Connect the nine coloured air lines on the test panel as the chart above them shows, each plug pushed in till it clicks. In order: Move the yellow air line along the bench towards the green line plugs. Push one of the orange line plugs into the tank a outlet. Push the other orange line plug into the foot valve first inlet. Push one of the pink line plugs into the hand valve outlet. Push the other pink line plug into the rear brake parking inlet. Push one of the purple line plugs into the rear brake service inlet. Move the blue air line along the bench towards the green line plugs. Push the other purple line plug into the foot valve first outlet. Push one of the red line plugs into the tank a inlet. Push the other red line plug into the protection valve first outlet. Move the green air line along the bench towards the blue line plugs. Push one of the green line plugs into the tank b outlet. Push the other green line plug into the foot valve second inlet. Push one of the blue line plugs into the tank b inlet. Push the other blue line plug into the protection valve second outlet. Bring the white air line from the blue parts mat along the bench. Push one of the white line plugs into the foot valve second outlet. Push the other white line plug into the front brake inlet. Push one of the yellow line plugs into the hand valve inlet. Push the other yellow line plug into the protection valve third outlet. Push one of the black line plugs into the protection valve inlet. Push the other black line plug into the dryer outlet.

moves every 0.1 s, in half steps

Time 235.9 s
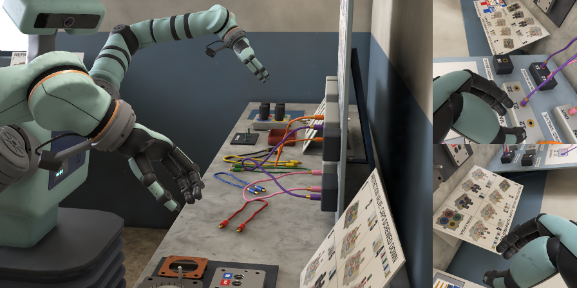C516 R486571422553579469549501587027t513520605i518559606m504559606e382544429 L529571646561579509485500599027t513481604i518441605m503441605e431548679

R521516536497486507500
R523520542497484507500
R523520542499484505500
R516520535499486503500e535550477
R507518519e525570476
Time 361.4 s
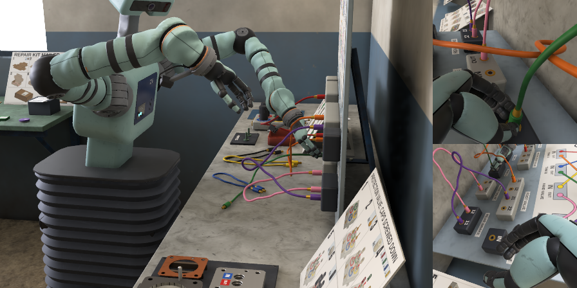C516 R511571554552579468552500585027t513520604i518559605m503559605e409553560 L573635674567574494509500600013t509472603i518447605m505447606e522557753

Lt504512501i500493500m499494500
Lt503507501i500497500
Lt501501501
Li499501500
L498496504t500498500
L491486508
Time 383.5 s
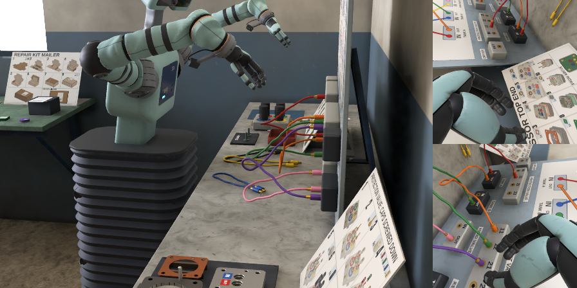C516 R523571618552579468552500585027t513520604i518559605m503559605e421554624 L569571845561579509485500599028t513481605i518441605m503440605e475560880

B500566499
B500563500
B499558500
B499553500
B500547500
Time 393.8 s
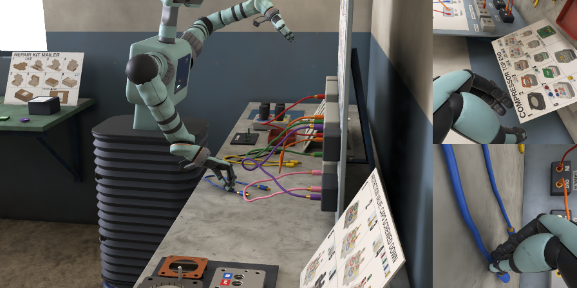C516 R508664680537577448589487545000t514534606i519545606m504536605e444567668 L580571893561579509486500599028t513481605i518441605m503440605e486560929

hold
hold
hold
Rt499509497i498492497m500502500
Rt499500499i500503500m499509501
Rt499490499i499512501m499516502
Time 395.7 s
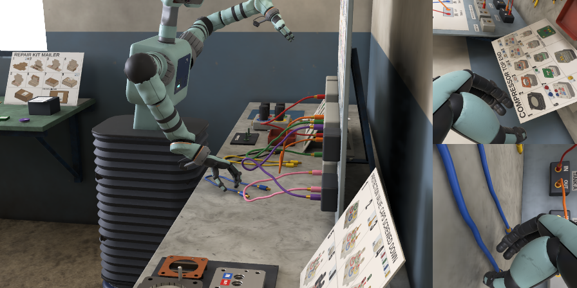C516 R508662680537577448589488545027t512519605i518559605m503559605e443566668 L580571893561579509486500599028t513481605i518441605m503440605e486560929

R498474501
R498486501
hold
hold
hold
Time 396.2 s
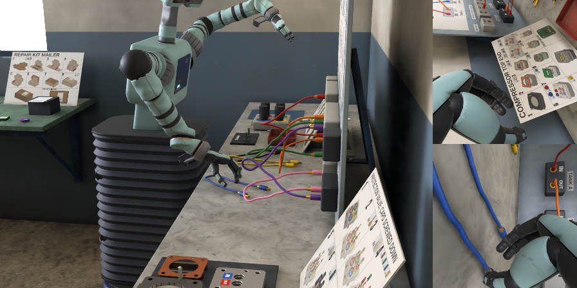C516 R508659680537577448589488545027t512519605i518559605m503559605e440564668 L580571893561579509486500599028t513481605i518441605m503440605e486560929

R502486499500496500500
R510472497500490500500
R535462496500482500500
R562458495500474500500
R576460503500470500500
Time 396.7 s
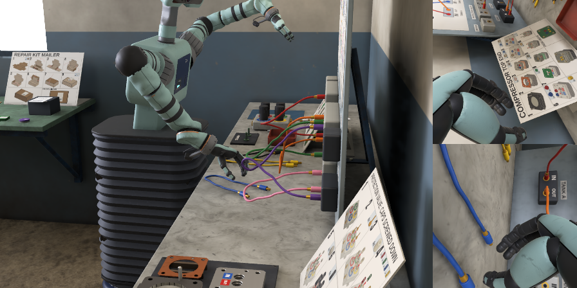C516 R514653680542577452584488554027t512519605i517559605m504559605e437561669 L579571893561579509486500599028t513481605i518441605m503440605e486560929

R580468513500470500500
R569494517499470498500
R550518517499472498500
R526524512502482499500
R508520505502490499500
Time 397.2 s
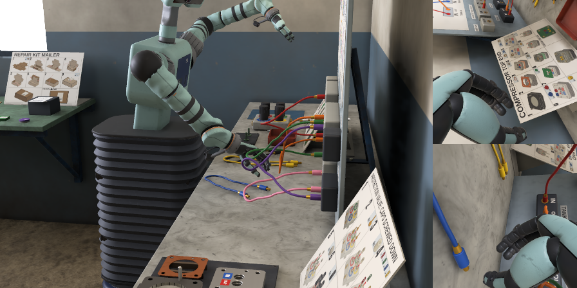C516 R533652684553577466565488575027t512519605i517559605m504559605e448565668 L580571893561579509486500599028t513481605i518441605m503440605e486560929

R498510501
hold
R498498501
hold
R498500501
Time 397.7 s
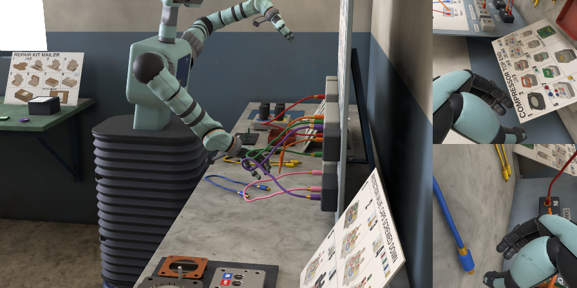C516 R533654684554577467564488576027t512519605i517559605m504559605e449566668 L580571893561579509486500599028t513481605i518441605m503440605e486560929

R498512501
R498526501
R498532501500498500500
R497530499
R497524499
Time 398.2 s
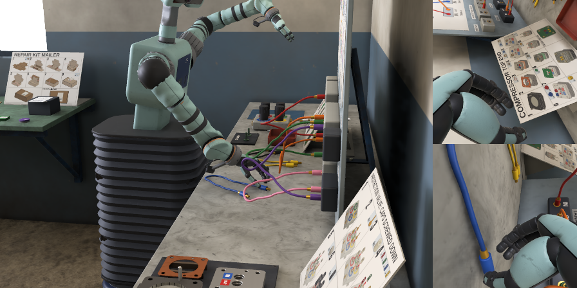C516 R533662684555577467563487576027t512519605i517559605m504559605e453571667 L580571893561579509486500599028t513481605i518441605m503440605e486560929

R498518501
R498510501
R497504499
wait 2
R500500500t502500500
hold
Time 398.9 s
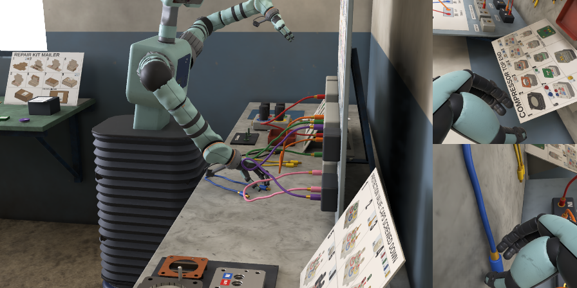C516 R533664684555577467563488576027t511520604i517559605m504559605e454572667 L579571893561579509486500599028t513481605i518441605m503440605e486560929

Rt502503500i500498500m500498500
Rt502505500i500496500m500495500
R500498500500500500500
Rt502505500i500496500m500495500
R498498501t501504500i500496500m500495500
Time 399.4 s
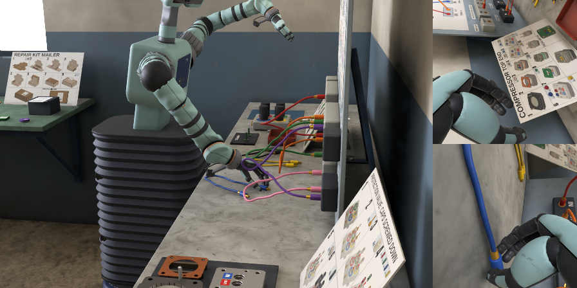C516 R533664684554577467563488576017t512524604i517554605m504553605e454572667 L580571893561579509486500599028t513481605i518441605m503440605e486560929

Rt501504500i500496500m500495500
Rt501504500i500496500m500495500
Rt501504500i500495500m500495500
Rt501499500i500495500m500500499
Rt501503499i500498499m500499499
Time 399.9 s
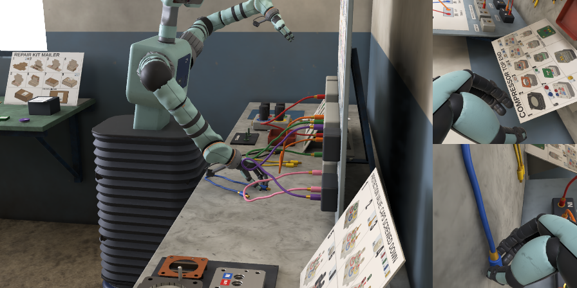C516 R533664684555577467563488576011t512526605i517551606m503549606e454572667 L579571893561579509486500599028t513481605i518441605m503440605e486560929

Rt501511496i500494497m500497498
Rt502519494i500490496m500494498
Rt502519493i500488496m500494498
Rm500494498
Rm501493497
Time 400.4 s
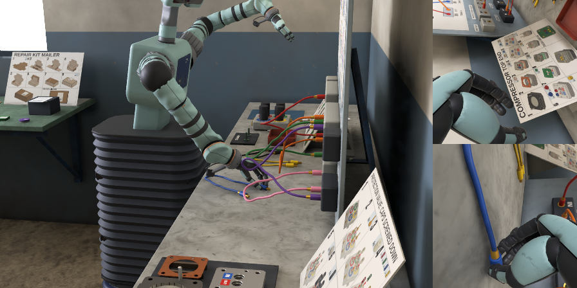C516 R533664684555577467563488576008t512529604i518551605m503549605e454572667 L579571893561579509486500599028t513481605i518441605m503440605e486560929

Ri499488495
hold
hold
R497486499
R498470501
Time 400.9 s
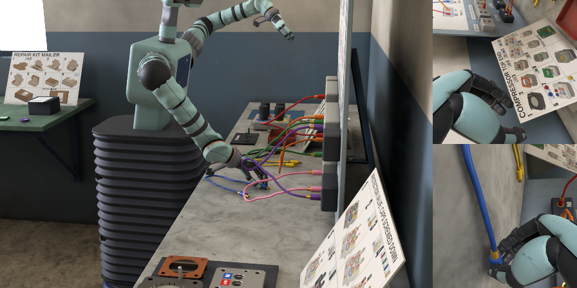C516 R533662684554577467563488576008t512529604i518550605m504549605e454572667 L580571893561579509486500599028t513481605i518441605m503440605e486560929

R499442503t501511496i500492497m500495497
R498416504
R500404507498496501500t502513496i499492497
R502404508497494502500t502515495i499491497m500494498
R502422508495492503500t502517494i499490496
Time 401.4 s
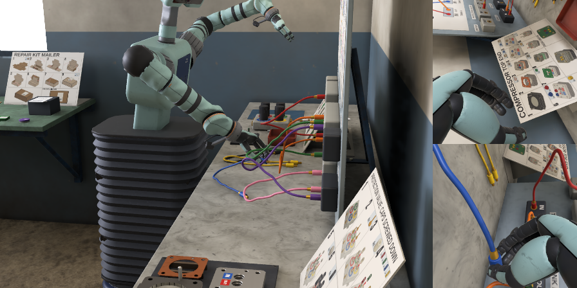C516 R533640685555577467561490578009t513528604i518550605m504548605e442561669 L579571893561579509486500599028t513481605i518441605m503440605e486560929

R504442507495490503500t502518493i499489496m500493497
R503452505495490503500
R503450505493488504500t501512496i499492497m500495498
R509434511492482507500i500492497
R516416516491478508500
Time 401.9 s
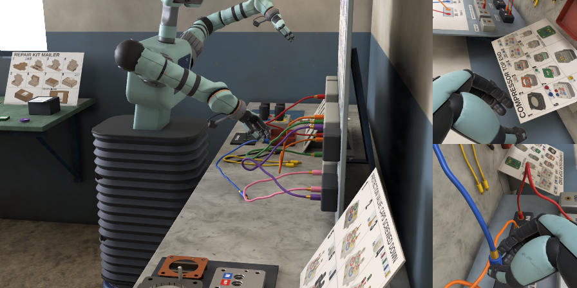C516 R535627687555577468552498585008t513528604i517551605m503548605e436557671 L580571893561579509486500599028t513481605i518441605m503440605e486560929

R535430519488478507500t501514496i500491497
R558460519487478505500t501516494i499490496m501494497e558512489
R570504516487478505500t501518494i499488496e580536485
R572544508487478505500e586546488
R571558502486476504500e587552495
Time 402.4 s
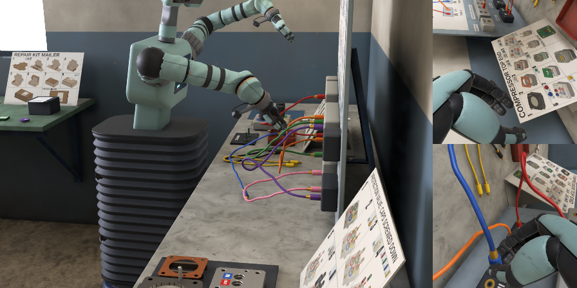C516 R552624691557577471530513595008t512529604i517550605m504548605e451563669 L580571893561579509485500599028t513481605i518441605m503440605e486560929

R567560500485478502500m500493497e588552504
R563552497488484503500
R561536494491488501500
R548520495
R532506495
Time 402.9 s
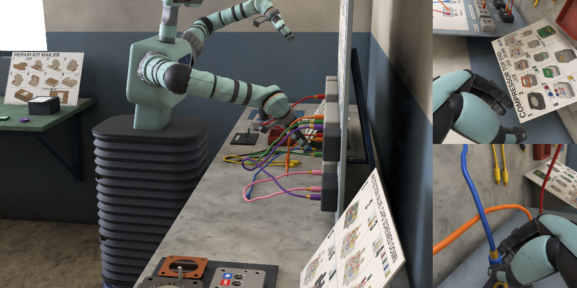C516 R569635690558576473518520596008t512529604i517551605m503548605e471575671 L580571893561579509486500599028t513481605i518441605m503440605e486560929

R514500496
Rt501513495i500491496m500495497
Rt500511496i500492497
hold
Rt500512496m501495498
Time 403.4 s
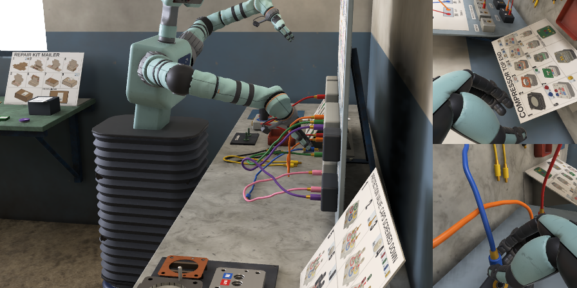C516 R570635690559576472518521596009t512528604i517550605m503548604e472576671 L579571893561579509486500599028t513481605i518441605m503440605e486560929

hold
hold
R509494495499494503500
R516494493501488506500
R516496495
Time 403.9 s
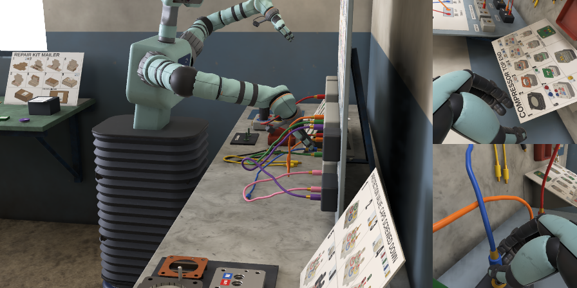C516 R572635689558578476513521597009t512528604i517550605m504548605e475577672 L580571893561579509485500599028t513481605i518441605m503440605e486560929

R510496497
R508496498
R506496499
hold
R502498499t500514495i500491497
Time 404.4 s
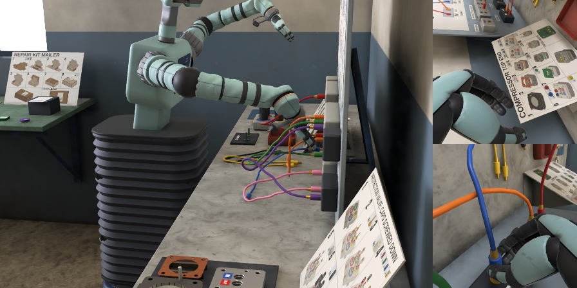C516 R574634689558578476513521597009t512528604i517550605m504548605e477578673 L579571893561579509486500599028t513481605i518441605m503440605e486560929

Rt501516494i500490496m500494497
Rt501517494i499489496m500493497
hold
Rt501521492i499486495m500492496
R503498498t503532483i499479489m501488493
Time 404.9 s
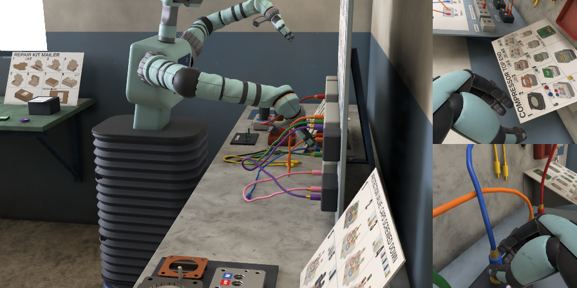C516 R574635689558578476513521597008t513529604i518550605m503548605e477578673 L579571893561579509486500599028t513481605i518441605m503440605e486560929

R508498498t504534481i499476488m501486493
R510498497t504535480i498476487m501485492
R511500496i498476488
R511498496
R511500496
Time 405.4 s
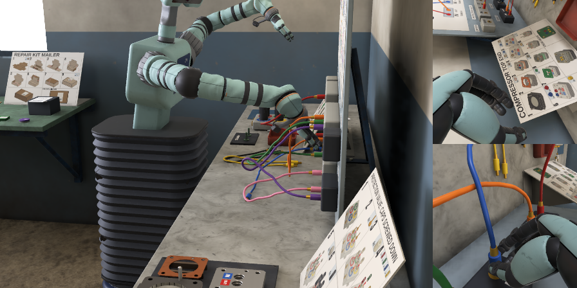C516 R576634688558578476513521597005t514531603i518551606m500547605e479579674 L579571893561579509486501599028t513481605i518441605m503440605e486560929

R512502493t503533481i499474486m504486492
R514502492
R513502490
R510504489t499532482
R509504488
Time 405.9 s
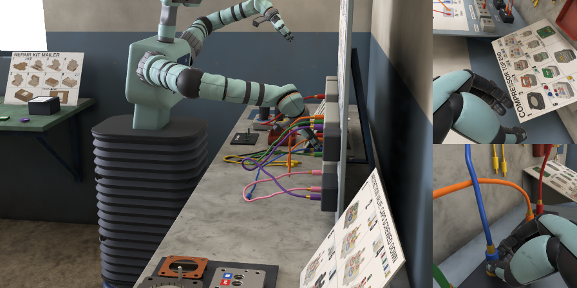C516 R577634688558578476512521597005t517531603i517550605m504548605e481580675 L579571894561579509486501599028t513481605i518441605m503440605e486559929

R509504488t502534480i499475487m500487493
hold
hold
hold
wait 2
R510500489
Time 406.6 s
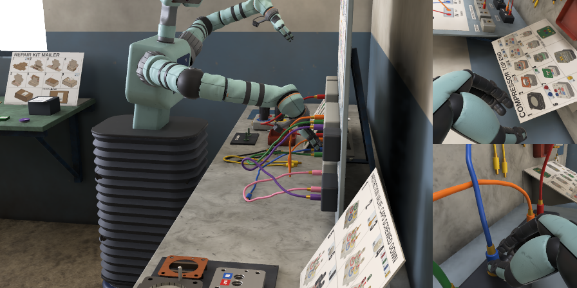C516 R577634688558578476512521597005t516531603i517551605m502547604e481580675 L579571894561579508486501599028t513481605i518441605m503440605e486559929

R512498488
R512498488
hold
R513496487
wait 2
R506498490t500518492i499486495m501494498
R496498493t500499500i500499500m500499500
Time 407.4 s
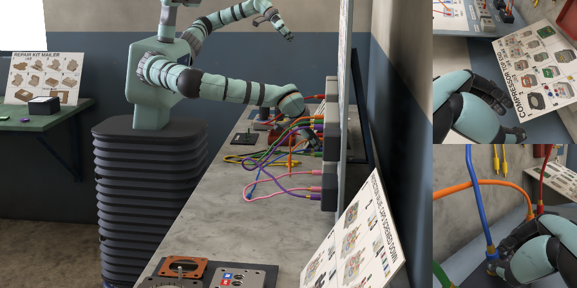C516 R577634688558578476511521597005t516532603i518551606m502547604e481580675 L579571894561579508486501599028t513481605i518441605m503440605e486559929

R485502498500504496500i500501500m500501500e480486491
R474506504499506494500t500498500m500501500
R471508506498508492500t501499499i500501499m500502499
R476506507498508492500t501499499i500502499m500502499
R487502505500504496500t499494500i500505500m500506500
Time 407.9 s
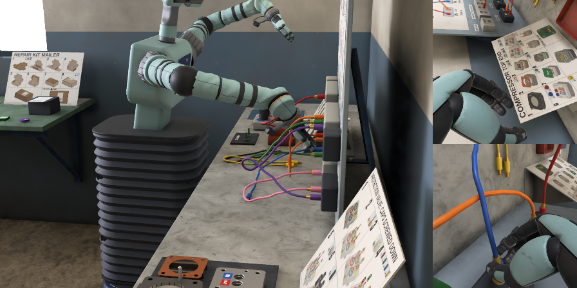C516 R573635689561574472518521596011t516529603i518554605m502550604e474576672 L579571893561579509485500599028t513481605i518441605m503440605e486560929

Rt498494501i500503500m501507501
Rt497495501m501505501
hold
hold
hold
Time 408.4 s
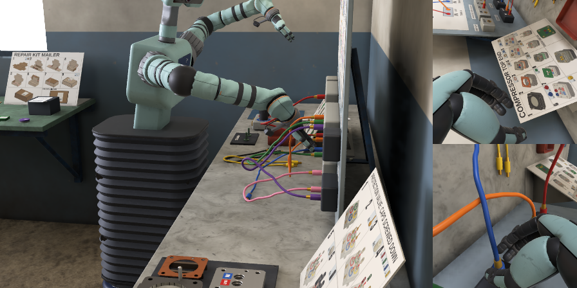C516 R573636689561574472519521596021t513523604i518557605m503556605e474577672 L580571893561579509486500599028t513481605i518441605m503440605e486560929

R497496502
R497496502
hold
R498496501
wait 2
Rt499504500i500495500m501496500
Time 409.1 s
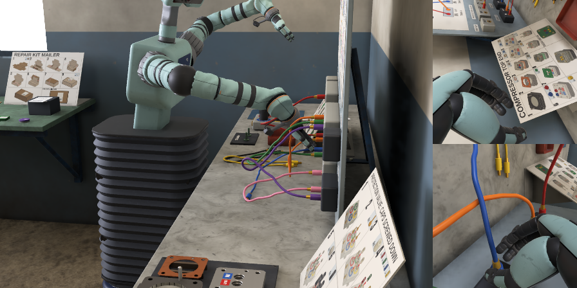C516 R572635689561574472519521596021t513523604i518557605m503556605e474576672 L580571893561579509486500599028t513481605i518441605m503440605e486560929

hold
Rt500504500i500495500m500496500
Rt500503500i500495500m500496500
Rt500503500i500495500m500496500
Rt500503500i500495500m500496500
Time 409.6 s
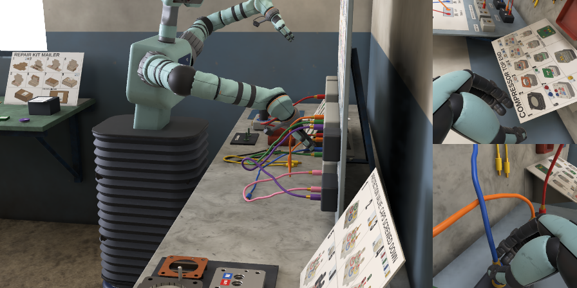C516 R572635689561574472519521596010t513527604i518549605m504550605e474576672 L580571893561579509486500599028t513481605i518441605m503440605e486560929

Rt500503500i500494500m500496500
Rt500499500i500494500m500496500
Rt500502500i500498499m500499500
Rt501508498i500496498m500499499
Rt501514496i499493496m500498498
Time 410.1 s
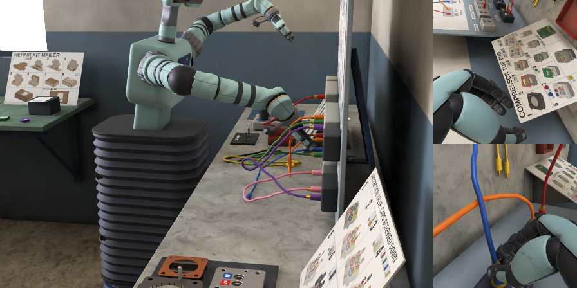C516 R572635689561574472519521596006t513528605i518545606m503548605e474576672 L580571893561579509486500599028t513481605i518441605m503440605e486560929

Rt501517495i499490495m500494498
Rt501512497i499492497m500495499
hold
Ri500491497
Rt501512496i500490496
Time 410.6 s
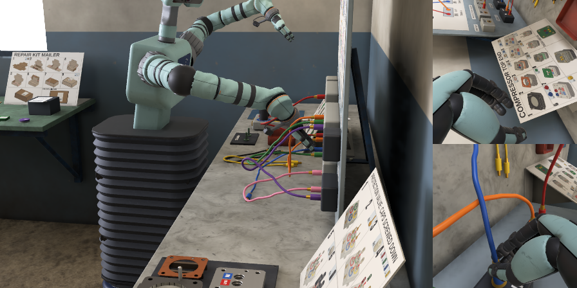C516 R572635689561574472519521596005t513529605i518546606m503547606e474576672 L579571893561579509486500599028t513481605i518441605m503440605e486560929

hold
Rt501513496m501495498
hold
R497496499i498490496
R497494499
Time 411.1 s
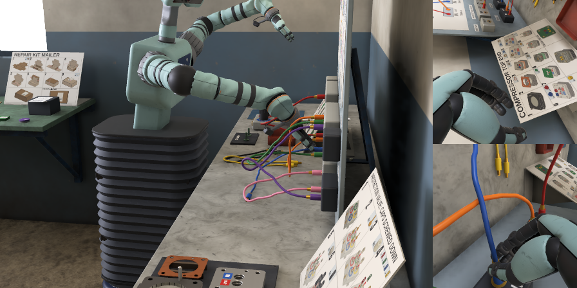C516 R572635689561574472519521596004t513530605i518545606m504547606e474576672 L580571893561579509486500599028t513481605i518441605m503440605e486560929

Rt501514495
R503494498m500494498
R507496496i499489496
R508496498t501515495
R510498497i499488495
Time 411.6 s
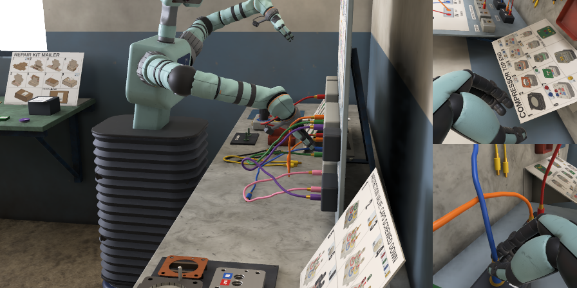C516 R573634689561574472518521596004t513530605i518546606m504547606e474577672 L579571893561579509486500599028t513481605i518441605m503440605e486560929

R510500494m500494497
R510498494
R509498492
R509498492
R510498494
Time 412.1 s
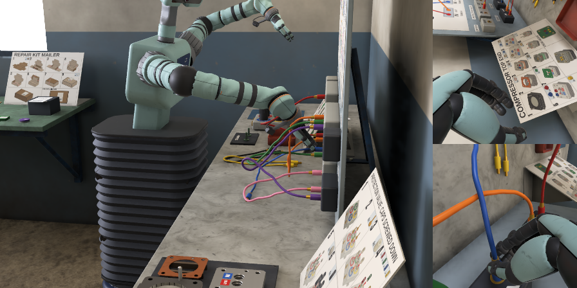C516 R573635689561574472518521596004t515531605i520546606m503548606e475577672 L579571893561579509486500599028t513481605i518441605m503440605e486559929

R512498493
R512498493
hold
hold
R507498496
R502498499
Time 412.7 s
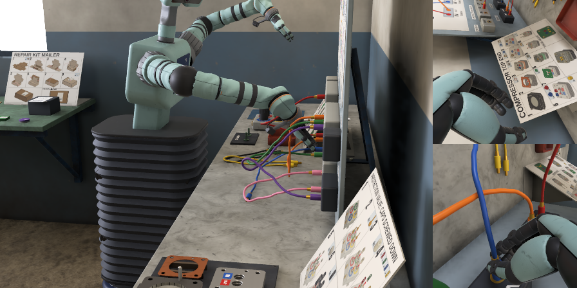C516 R574635689561574472518521596004t516531604i520546606m503549606e475577672 L579571893561579509486500599028t513481605i518441605m503440605e486559929

R497498502
R492498502
hold
Rt499512496i497489496
Rt499510497i497491497m500494498
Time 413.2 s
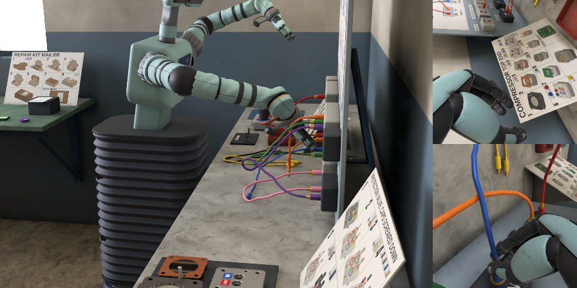C516 R573635689561574472519521596004t514531605i520546606m503548606e474577672 L580571893561579509485500599028t513481605i518441605m503440605e486560929

R497496502
Rm501495498
Rt500506498i499496498m501499499
Rt500497499i500506499m500506499
Rt499491499i500512499m500510499
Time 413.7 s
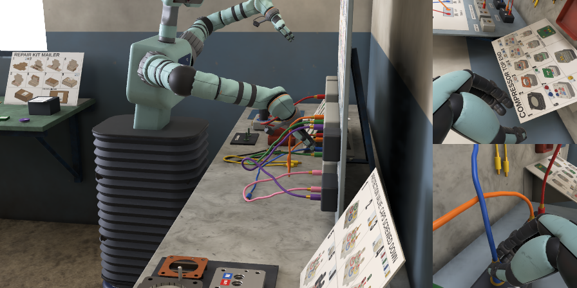C516 R573635689561574472519521596009t513528604i518549606m503550605e474577672 L580571893561579509486500599028t513481605i518441605m503440605e486560929

Rt499490500i500514500m500511500
Rt499491500i500509500m500507500
Rt500496500
hold
R497496499i500499500
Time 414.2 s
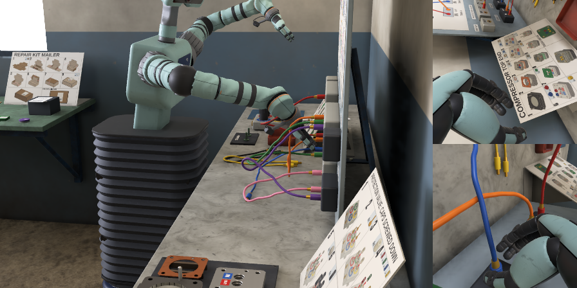C516 R573635689561574472519521596027t513519604i518560606m503559605e474576672 L580571893561579509486500599028t513481605i518441605m503440605e486560929

R491488501500502500500
R481478500500506500500
R463464496503520501500
R443456494507534500500
R430472488510544501500
